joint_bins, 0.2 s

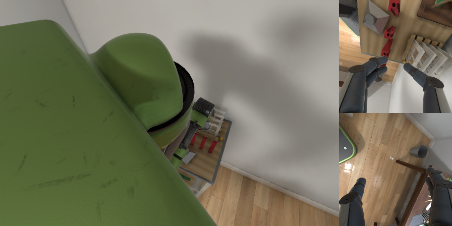R joints 20 -21 111 0 -105 0, 339 -317 110, 40 -15 -90, 85 -31 43, 126, tips 0 -75 146, 12 74 147, -12 74 147. L joints 32 -8 119 -4 -73 -156, 424 411 234, 13 -16 -98, 62 79 -5, 34, tips 0 26 146, 12 -25 147, -12 -25 147. Torso joints 842. Base. Head 68 55. Camera 59 67 998, 22 54 -81, 93 -38 0

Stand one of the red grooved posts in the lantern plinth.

128 128 128 128 128 128 255 128 128 128 128 128 128 128 128 128 110 123 124 126 140 137 69 128 128 128 128 128 128 128 128 128 128 128 128 128 128 128
